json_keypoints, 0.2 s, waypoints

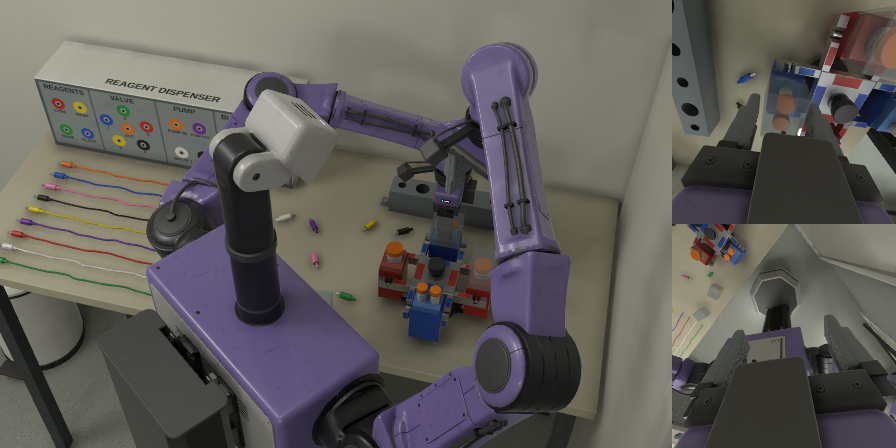R 333 -131 560, 0 0 -100, 0 -100 0, 94. L 568 143 142, 0 0 -100, -82 -58 0, 57. Base. Camera -333 -680 1414, 42 55 -72, 78 -63 -2
{"right": {"points": [333.0, -130.9, 680.2, 333.0, -73.8, 560.2, 333.1, -187.8, 560.2]}, "left": {"points": [568.1, 142.8, 262.4, 536.4, 120.4, 142.5, 599.5, 164.9, 142.3]}, "base": [0.0, 0.0, 0.000]}

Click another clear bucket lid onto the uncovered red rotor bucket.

{"right": {"points": [333.2, -130.8, 680.0, 333.2, -73.8, 560.1, 333.3, -187.8, 560.0]}, "left": {"points": [567.9, 142.7, 261.8, 536.4, 120.5, 141.8, 599.5, 164.9, 141.8]}, "base": [0.1, 0.0, 0.000]}
